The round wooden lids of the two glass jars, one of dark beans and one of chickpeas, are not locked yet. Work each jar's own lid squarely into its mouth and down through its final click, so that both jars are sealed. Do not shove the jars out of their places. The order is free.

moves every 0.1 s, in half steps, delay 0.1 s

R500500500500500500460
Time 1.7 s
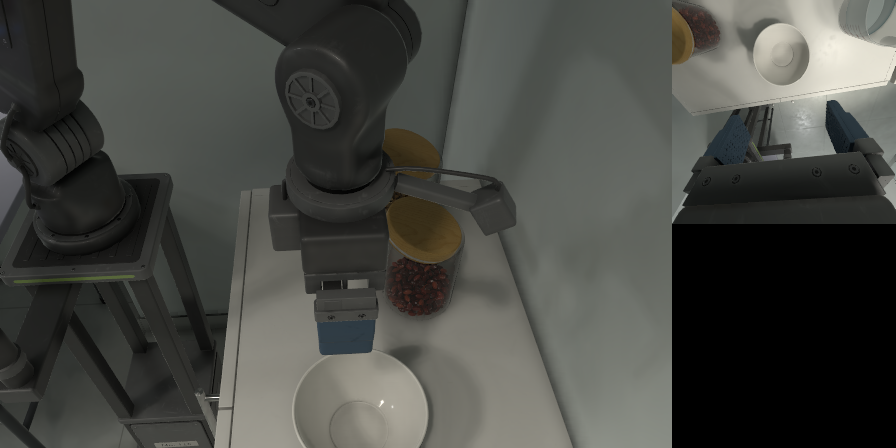C546 R495589313500600500504500400094

R504506513500500500460
R510514534500500498460
R516524559501500496460
R524534578501500494460
R528538591501500494460
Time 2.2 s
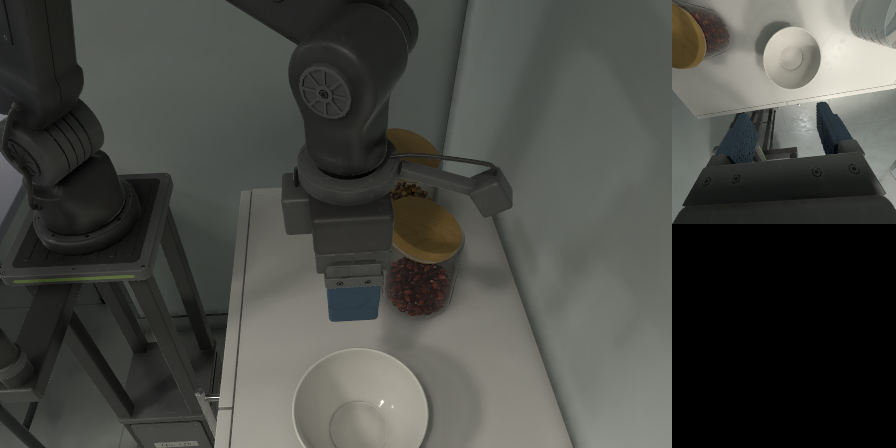C546 R498594323503600500504500400065

R528540593501500494460
R526538592501500494460
R526538592501500494460
R528540593501500494462
R528540593501500494500
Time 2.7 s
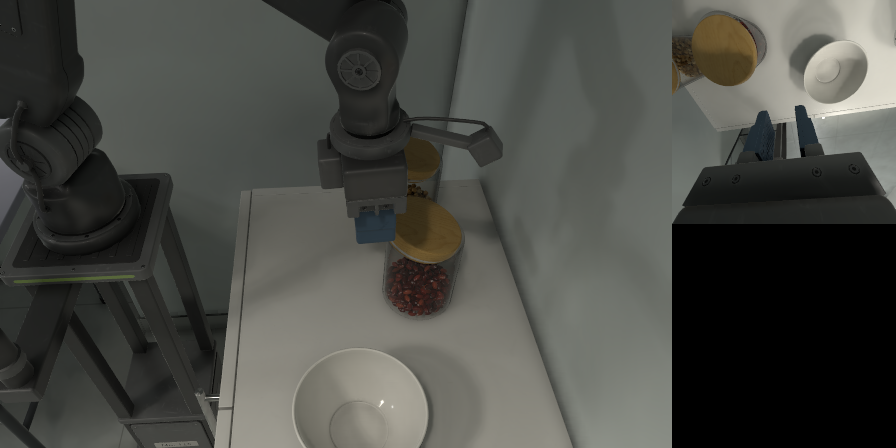C546 R505604348508600500504500400020

R525544582501498494500
R521550569501498494500
R514548546503500496500
R507538523
R501522506500500498500
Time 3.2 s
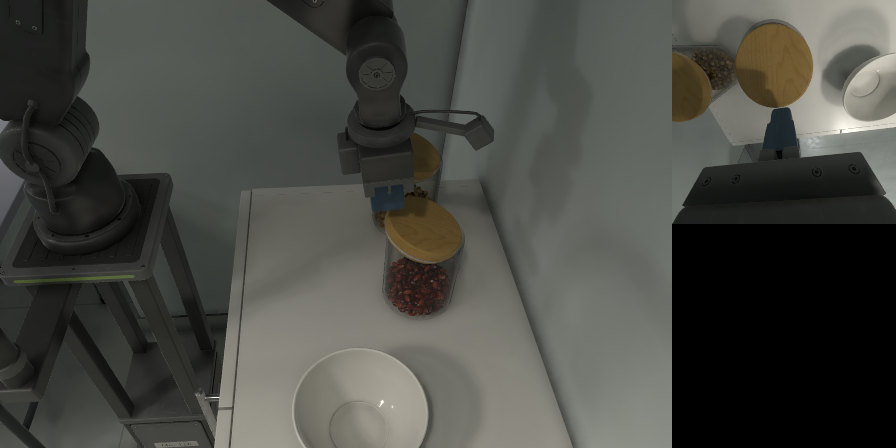C546 R509616363511599501504501400000

hold
R500502500
hold
hold
R502512498
R504524499
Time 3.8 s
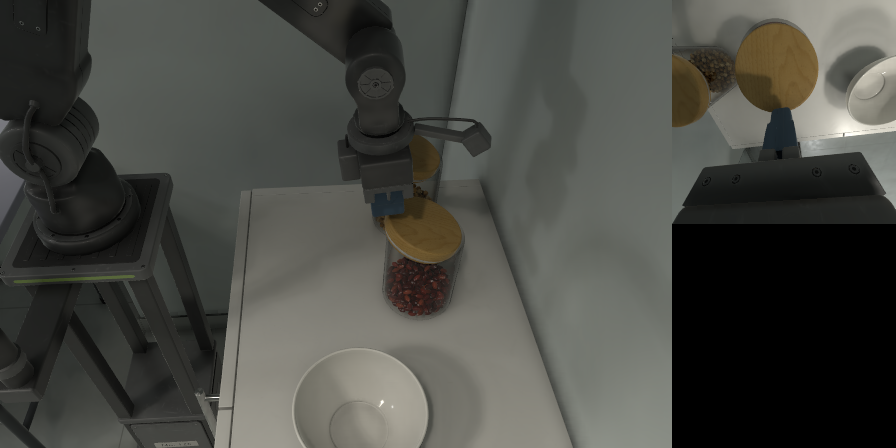C546 R510618363512599501504500400000

R502528500
R500524500
R500518500
R500516500
hold
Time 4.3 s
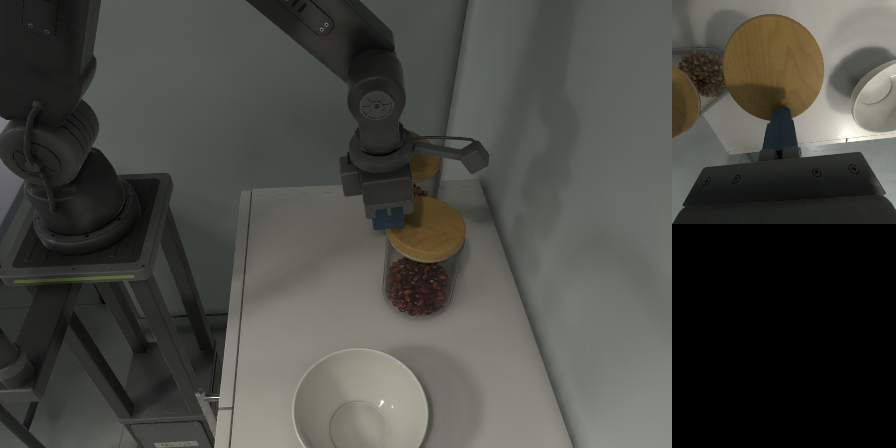C546 R510623363512599501504500400000

R498508500
hold
hold
R504506501
R510506501
hold
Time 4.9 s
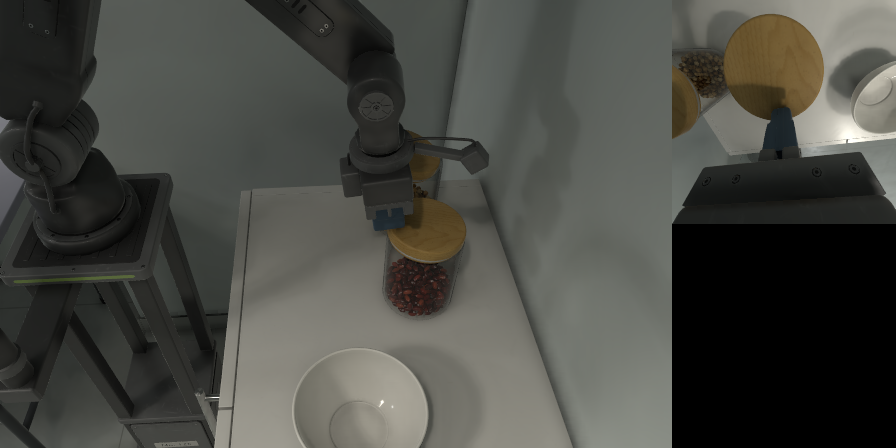C546 R510624363512599501504500400000

hold
hold
R512498500499500504500
R524498501499500510500
R538498503500500512500
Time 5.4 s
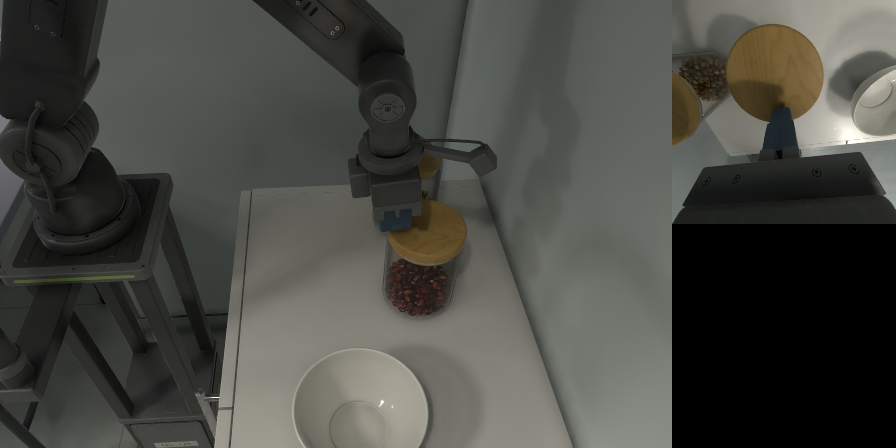C546 R514624363509600500504500400000

R544500504500500514500
R540502501500500512500
R530506502499500508500
R516510500
R506514501
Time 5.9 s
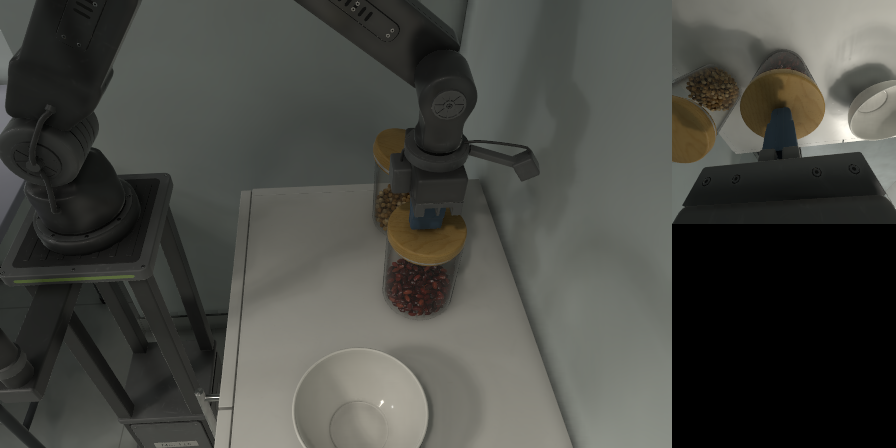C546 R522625364500600500504500400000

R500516500
R500518500
R500522500
R500526500
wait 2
R500504500
R497482504
R491458525501500496500
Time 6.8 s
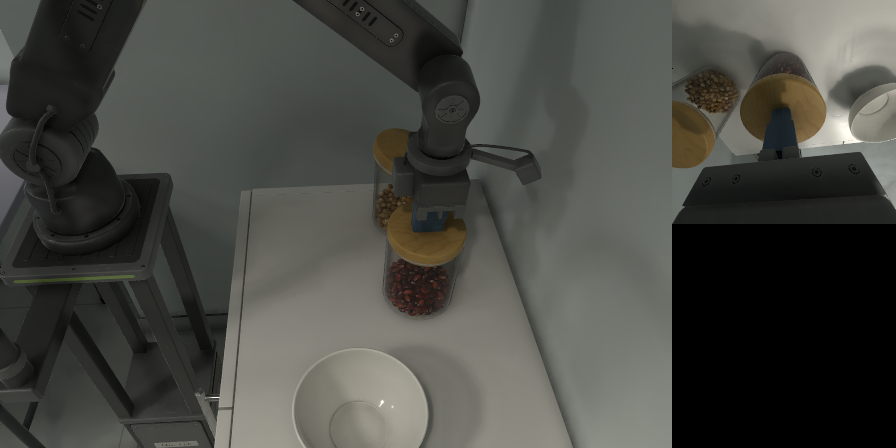C546 R522625364500600500504500400000

R483446550501500494500
R474464575501500492500
R468488588499500492500
R465500594499500492500
R465502592501500492500
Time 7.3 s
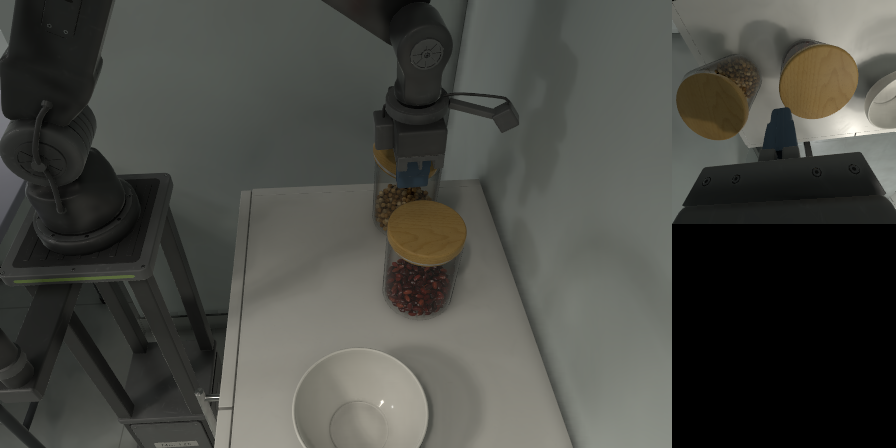C546 R516617381506600500504500400000

R466502586501500492500
R471502577501500492500
R478502556
R487502535502500498500
R494500515
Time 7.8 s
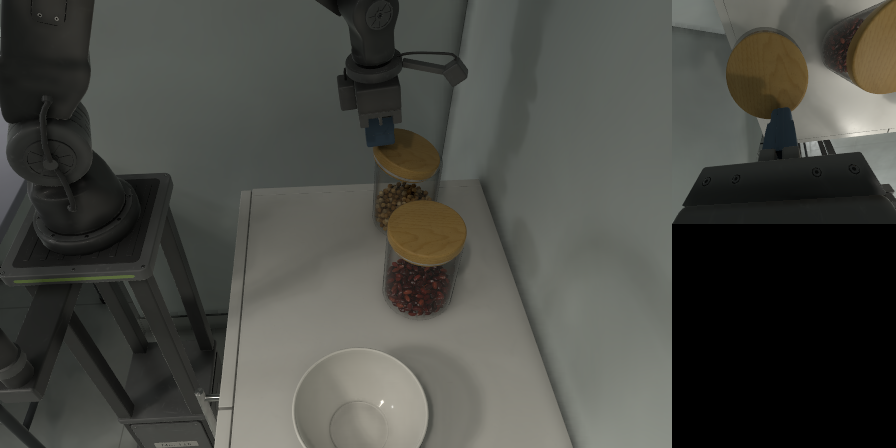C546 R509618400512599500504500400000

R497500506
R500500500500500500500
hold
hold
R502510500
R502520502
